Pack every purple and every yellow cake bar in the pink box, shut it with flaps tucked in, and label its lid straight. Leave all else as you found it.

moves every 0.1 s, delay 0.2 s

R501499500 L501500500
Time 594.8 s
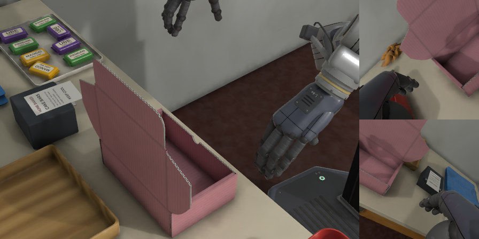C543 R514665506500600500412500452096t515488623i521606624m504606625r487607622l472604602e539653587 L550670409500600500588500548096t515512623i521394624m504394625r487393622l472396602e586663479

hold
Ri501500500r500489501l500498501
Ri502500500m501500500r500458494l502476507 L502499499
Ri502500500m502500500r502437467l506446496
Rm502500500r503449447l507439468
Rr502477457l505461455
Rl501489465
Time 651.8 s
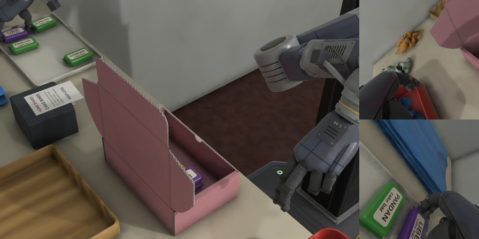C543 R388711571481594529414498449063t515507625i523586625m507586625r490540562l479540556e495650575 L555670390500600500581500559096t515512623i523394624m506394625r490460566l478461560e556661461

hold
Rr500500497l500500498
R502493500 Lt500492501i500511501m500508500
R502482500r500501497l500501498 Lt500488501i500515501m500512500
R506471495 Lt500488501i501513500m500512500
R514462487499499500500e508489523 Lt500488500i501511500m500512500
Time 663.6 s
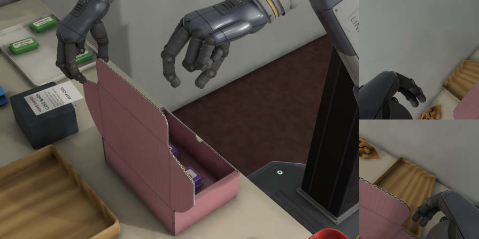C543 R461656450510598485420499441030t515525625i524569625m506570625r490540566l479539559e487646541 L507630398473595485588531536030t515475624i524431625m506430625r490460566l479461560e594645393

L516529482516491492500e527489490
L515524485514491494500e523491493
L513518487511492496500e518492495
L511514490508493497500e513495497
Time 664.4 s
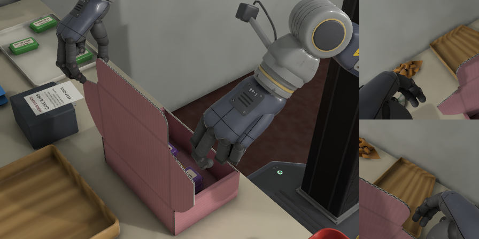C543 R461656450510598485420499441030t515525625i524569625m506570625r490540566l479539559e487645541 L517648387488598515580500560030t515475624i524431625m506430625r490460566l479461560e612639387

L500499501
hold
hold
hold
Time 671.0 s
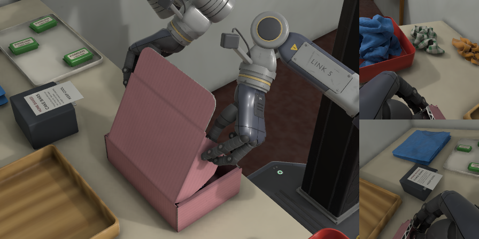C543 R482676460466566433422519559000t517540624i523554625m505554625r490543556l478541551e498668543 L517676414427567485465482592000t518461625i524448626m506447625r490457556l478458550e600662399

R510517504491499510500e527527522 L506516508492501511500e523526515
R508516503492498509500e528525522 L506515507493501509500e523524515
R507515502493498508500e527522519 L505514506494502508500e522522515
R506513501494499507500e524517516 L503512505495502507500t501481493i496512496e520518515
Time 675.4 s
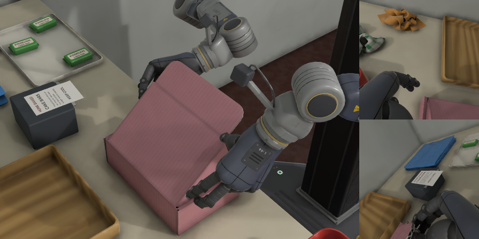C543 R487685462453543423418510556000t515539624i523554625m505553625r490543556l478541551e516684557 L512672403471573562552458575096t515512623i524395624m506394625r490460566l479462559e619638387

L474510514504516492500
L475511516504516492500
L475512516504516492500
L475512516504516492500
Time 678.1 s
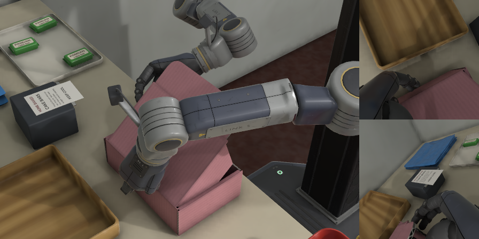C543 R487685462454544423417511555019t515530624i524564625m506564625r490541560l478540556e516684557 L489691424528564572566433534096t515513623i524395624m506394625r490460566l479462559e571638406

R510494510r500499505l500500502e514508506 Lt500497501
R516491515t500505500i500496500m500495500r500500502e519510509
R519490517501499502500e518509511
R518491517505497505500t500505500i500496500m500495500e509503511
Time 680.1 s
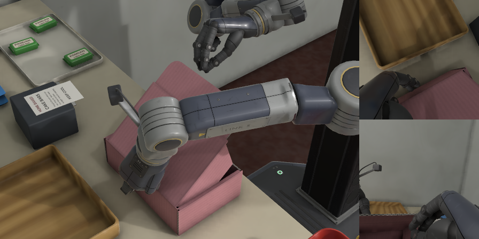C543 R519664466449565444424436494000t515543623i524552625m505550625r491540560l479540554e527691551 L489691424528564572566433534096t515512623i524395624m506394625r490460566l479462559e571638406

R512488485512492512500l500500501
R509490483512492512500r499501501
R507491482512492511500e494497478
R505492483511493510500e488494478
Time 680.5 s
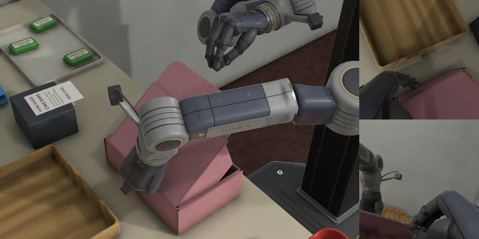C543 R523660459445567451437428472000t515543623i524552625m505550625r490541560l479541555e532693543 L489691424528564572566433534096t515512623i524395624m506394625r490460566l479462559e571638406

R503495486508495508500i499498499
R502497491505497505500t500503499m501498499
hold
hold
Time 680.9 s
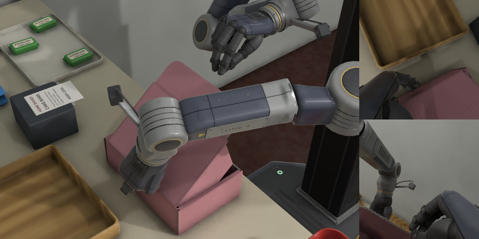C543 R524658454441567455446426460000t515542624i523552625m506550625r490542560l479541555e528691535 L489691424528564572566433534096t515512623i524395624m506394625r490460566l479462559e571638406

hold
hold
Rm499499499 Lt498498500
R501499502
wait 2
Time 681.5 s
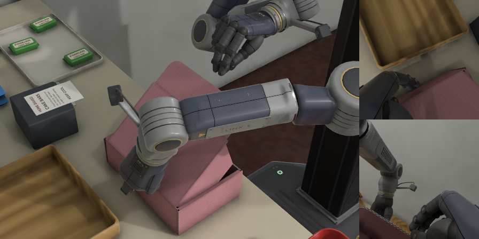C543 R524658454441567455447426460000t515542624i523552625m506550625r490542560l479541555e527691535 L489691424528564572566433534096t515512623i524395624m506394625r490460566l479462559e571638406

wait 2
Lt499497500
hold
Lt499495501
Lt498495501
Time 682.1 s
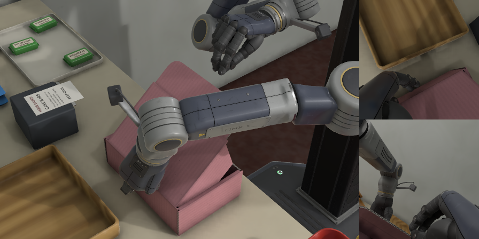C543 R524658454441567455447426460000t515542624i523552625m506550625r490542560l479541555e528691535 L489691424528564572566433534096t515512622i524395624m506394625r490460566l479462559e571638406

hold
hold
hold
hold
hold
hold
hold
hold
Lt499496501
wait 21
R496505497
R492510493
R491513492
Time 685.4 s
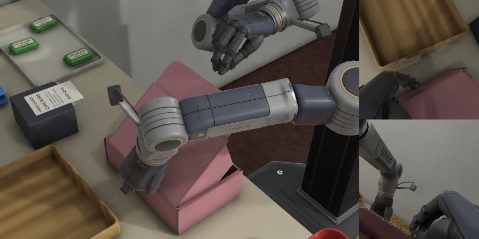C543 R523659453441567455447426460000t515542624i523552625m506550625r490542560l479541555e528691536 L489691424528564572566433534096t515511623i524395624m506394625r490460566l479462559e571638406

R493513493
R497513497
R499515499499500501500m500499500 L501500502
R500516500t500504499
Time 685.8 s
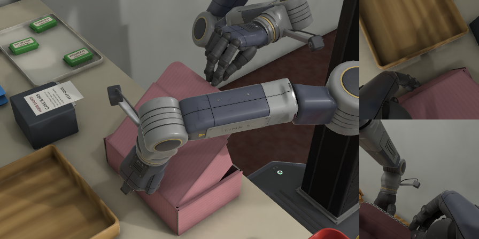C543 R520663451441567454447426460000t515542624i523551625m506549624r490542560l479541555e529692541 L489691424528564572566433534096t515508623i524395624m506394625r490460566l479462559e571638406

R500515501499500502500
R500516501498501504500 Lt500501500
R500517501497501505500 Lt501504500m499505502
R500519500495500507500 Lt501504500m499506502
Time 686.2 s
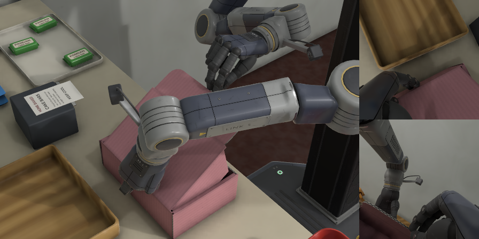C543 R521669451440564453449423461000t515541624i523550624m506548624r490542560l479541555e529692546 L489691424527564572567434534096t514507623i524393624m507390624r490460566l479462559e571638406

R498521500493500509500m500501501 Lt501503500m499507502
R496523499492501510500i501501501 Li499503501m499509502
R494525498492501511500t501504499 Lm498511503
R492524496493501510500 Li499506502m498513503
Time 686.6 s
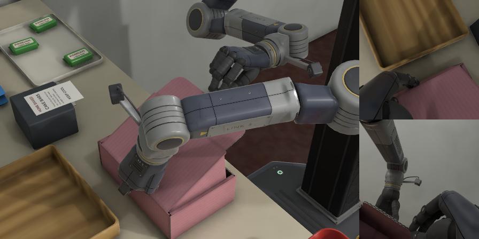C543 R522676451432550446460413470000t515541624i523549624m505547623r490542560l479541555e522689549 L488691424526565571567435535096t515512623i524390623m508387623r490460566l479462559e571638406

R490523495494501509500 Li499507503m497515504
R489523494495501507500t500505498i501503500 Li499509503m497518504
R489521494495501506500 Li498510503m497518504
R490517493496501505500i500501500 Lm498516503
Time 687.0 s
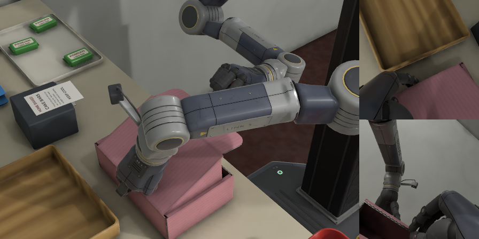C543 R521684450427536442471407478000t515541624i524550625m505547624r490542560l479541555e519687549 L488691423526566571568435535096t516512623i524392623m507388624r490460566l479462559e571638406

R490513493497500504500t500503499m500501500 Li499504501m499513501
R494507496 Li501500500m500510501
R497502498500500501500 Li501496499m500508500
R499500500i500499500 Li501495499m500506500
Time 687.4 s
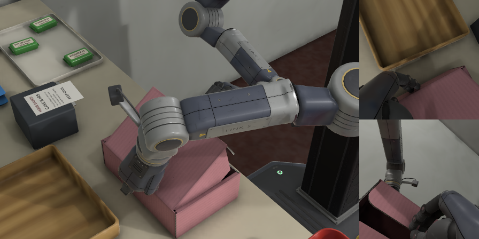C543 R516691447424528441478404484000t516542624i524551625m506550625r490542561l479541555e520688547 L489691424527565571567434535096t516512623i523400625m505398626r490460566l479462559e572638406

Li500496499m501506500
R499499500 Lm501505501
R496498497 L504499500498500502500m501504501
R493497494t500503499i499499500 L506500499496499505500m501503500
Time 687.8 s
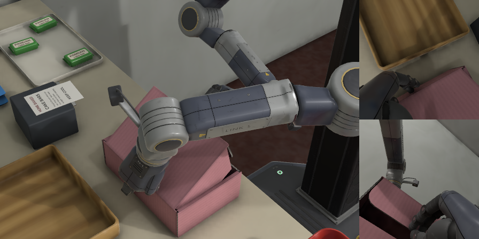C543 R516691447424528441478404483000t516542624i524551625m506550625r490542560l479541555e520688547 L489692424527564572566434534096t515512623i523395624m506398626r490460566l479462559e571638406

R494497495 L507501500495500507500
L507503503493502508500t498500500m500502500
L506504505492502508500t496500500m499500500
R499499500m500499500 L506505505492502509500t494500500m500499500
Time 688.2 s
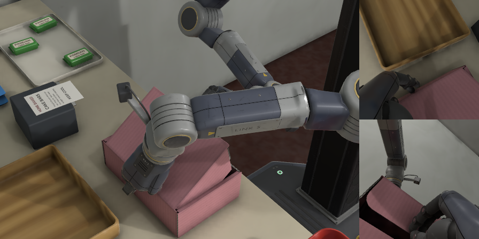C543 R514691445424528441478404483000t515541624i523550625m505550625r490542561l479541555e519687547 L490692423522570568571441538096t519512623i523394624m507399626r490460566l479462559e578640401

R499499500i501502500 L506505505492502509500m500498500
R500499501t500504499m501499500 L506505505492501508500t493501499m500496499
R501499502t500504499 L506506504493501507500t492501499m500496499e514501493
R502498503 L506506504493502507500t491502499
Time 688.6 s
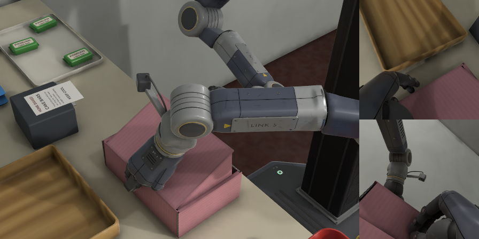C543 R514691446424528441478404483000t515541624i523548624m506549625r490542561l479541555e519687547 L492693424514580559579455542096t519511624i523394624m506397626r490460566l479462559e585641397

R504497504 L505506503493502507500
R506496505 L505507503493501507500t490503498
R509496507t500503499 L504506501494501507500
R512496510 L502504501494501507500t494500499
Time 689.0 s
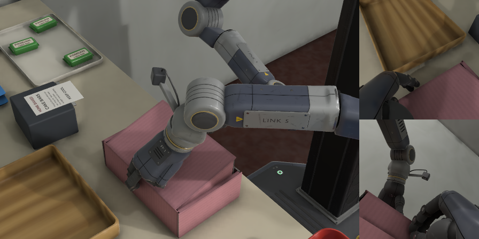C543 R516691447424528441478404483000t515541624i524551625m507549625r490542561l479541555e520687547 L493696425506587550583468545096t514514622i523394624m506394625r490460566l479462559e589642395

R516494513 L502504501494501507500
R518493515 L502504501494501506500t495498500
R516494513m499499499 L502504500495500505500t497497501
R513496510i499499500 L502503500496500504500t497497501
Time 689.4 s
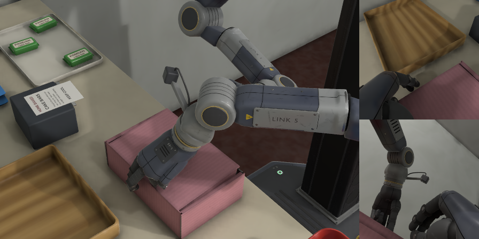C543 R522689452424528441478404483000t515542624i524552625m507550625r490542561l479541555e520687548 L493697425500590544586478546096t512515622i523394624m506394625r490460566l479462559e593643394

R508498506 L501503500497501504500
L501502501497501503500t498496501
L501502500498500502500
Lt498495501
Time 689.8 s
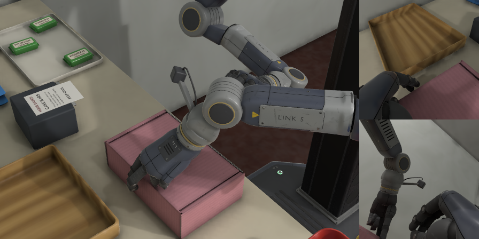C543 R526687455424528441478404483000t515542624i523552625m506550625r490542561l479541555e520688548 L493698425495592539587485546096t513515622i523394624m506394625r490460566l479462559e594644393

Lt498494502
hold
R499499501 L500501500t498493502
R490498505500501500500t499499500i500502500m501502500r500499501l500499501 L499494499t498493502e498494499
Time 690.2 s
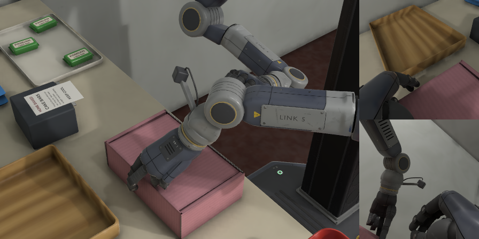C543 R526687455424528441478404483000t515542624i523552625m506550625r490542560l479541555e520688548 L493698425494592539587486547096t514515622i523394624m506394625r490460566l479462559e594644393

R479497510500502499500t499492500i501508501m501509501r500500502l501498503e488491511 L499486497t500491502i500507501m500505500e499489497
R466496515501503499500t499488500i501510501m500512500r500500502l500499504e480485517 L500475495499501501500t502488501i500516501m500513500
R457495520501504499500i500509500m500511500r500500502l500500504e475478522 L504468494498503500500t502487501m500513501
R453494522501504498500m500506500r500500502l500500502e475475525 L506473494496509498500t501489500i500512500m500513500
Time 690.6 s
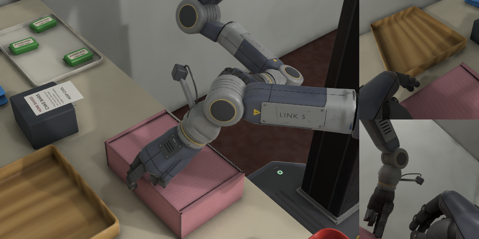C543 R517687459423529443477404483007t514536624i524558626m506557625r490541562l479539557e515684553 L492692423494592538588486546088t514505624i523403625m506400625r490460566l479462559e594640392

R452494523501505498500r500500502 L506482495495514497500t500489500i500512500m500512500
R452494523501505499500r500500502 L507487494494516496500t500489500i500512500m500512500
R453494523501505499500t501500500 L508488492494517496500t500488500i500512500m500512500
R454494523501506498500r500499501 L509490492494517496500t500490500i500511500m500512500
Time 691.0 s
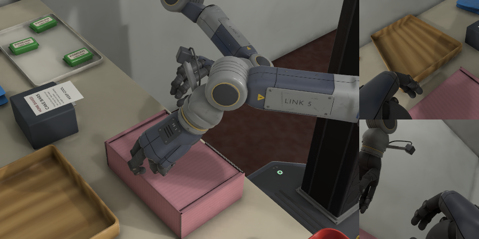C543 R499685468420531448473405484018t514530624i524563625m506563625r490541564l478539559e505672564 L495684421503595533593486534061t515492624i523417625m506414625r490460566l479462559e594634391

R454494523501506498500t501501501 L510490493494516496500t500491500i500505500m500511500
R453494524501506499500 L510490493494516495500t500492500i500505500m500505500
R453494524501506499500 L509490492494516495500t500497500m500503500
R454495523501506498500 L509491493494516496500t501500500i500501500e495490501
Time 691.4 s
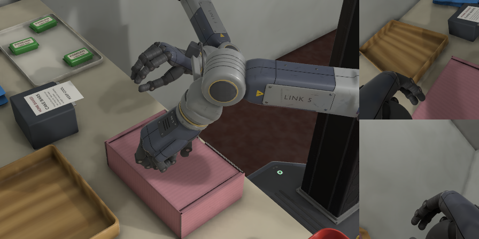C543 R478682478417534455470406484018t515530624i523563625m506563625r490540566l478539559e502662576 L499680417515596521598482511036t515480625i523428625m506429625r490460566l479462559e593631391

R456495523501506498500 L510491493494516496500t501496499i500503499m500504499r500500499l500499500e495488501
R465495519501505499500 L510491493493517496500t500498500i501500500m500501500r499500500
R475496513 L510491493493517496500r499500500
R488497507500502500500 L510491493494516496500r500500501
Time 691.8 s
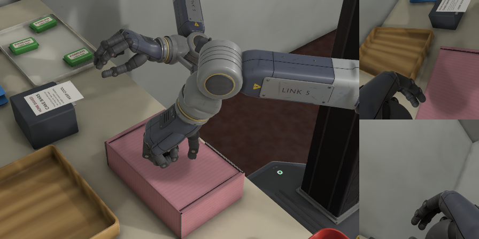C543 R456680490415537464466407486017t515531625i523563625m506563625r490540566l478539559e502653583 L503676412526596505596475486028t515475624i524432625m506432625r490460566l478461559e591626391

L510492493495515496500m500499500r501500500
L508493494495512497500
L506495496496508498500i499500500
L504497499498505498500
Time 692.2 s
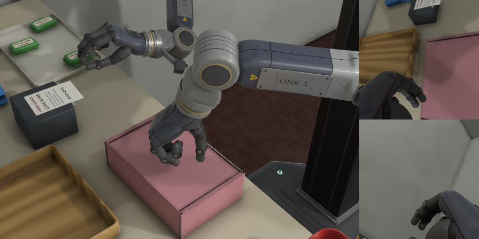C543 R453680492414537465465407486017t515531625i523563625m506563625r490540566l478539559e502652584 L507672408531595490589468468030t515476625i524431625m506431625r490460566l478461559e590623392

R501500500 L502499500500502499500
hold
hold
hold
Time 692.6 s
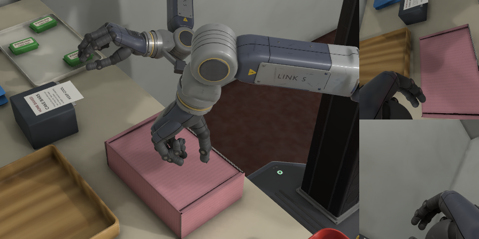C543 R453680492414537465465407486017t515531625i523563625m506563625r490540566l478539559e502653584 L508672408532594487587466464030t515476625i523431625m506431625r490460566l478461559e589623392

hold
R501499500
L502500500
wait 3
R500509500
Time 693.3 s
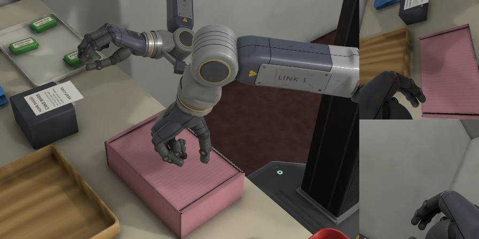C543 R453680492414537465465407486017t515531625i523563625m506563625r490540566l478539559e502653584 L508672408532594488587466465030t515476625i523431625m506431625r490460566l478461559e590623392

R498521499
R496531497500501500500e499516485
R494536495
R490528494
